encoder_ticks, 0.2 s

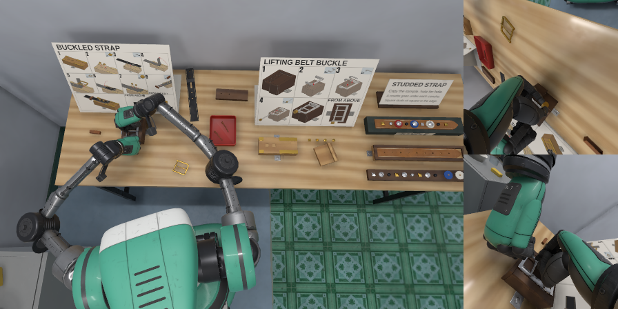R joints 91 1 -65 47 105 -67 -55, 603 148 62, -1 26 -97, -3 97 26, 0, tips 21 44 81, 17 50 125, 6 43 74, -10 40 66, -22 38 60. L joints 77 50 -58 115 65 -80 -65, 560 156 53, 68 31 -66, 15 83 54, 1, tips 16 -34 124, 16 -57 125, 7 -45 62, -10 -43 56, -22 -42 51. Torso joints 169. Base. Camera 121 -187 1149, 28 -5 -96, -16 -99 1
3085,2057,1308,2587,3246,1290,1421,0,21,44,81,17,50,125,6,43,74,-10,40,66,-22,38,60,2929,2621,1386,3357,2786,1141,1311,1,16,-34,124,16,-57,125,7,-45,62,-10,-43,56,-22,-42,51,169,0,0,2048

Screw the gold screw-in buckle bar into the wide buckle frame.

3086,2053,1307,2579,3245,1289,1418,0,21,44,81,17,53,125,6,43,74,-10,40,66,-22,38,60,2934,2616,1374,3357,2763,1127,1313,0,21,-60,113,22,-28,111,7,-45,63,-10,-43,56,-22,-42,51,169,0,0,2048
